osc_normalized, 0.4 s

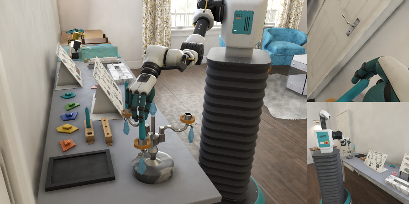R 758 -280 315, 28 -2 -96, 95 -11 28, 31, tips 15 24 125, 24 69 125, 7 70 125, -10 40 65, -22 39 60. Base. Camera 1474 -28 697, -88 -26 -40, -29 96 0

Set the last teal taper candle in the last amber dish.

[-0.006, -0.001, 0.237, 0.000, 0.000, 0.000, 0.32, 0.000, 0.000, 0.000, -0.006, 0.006, 0.000, 0.000, 0.006, 0.000, 0.000, 0.000, 0.000, 0.000, 0.000, 0.000, 0.000, 0.000, 0.000]
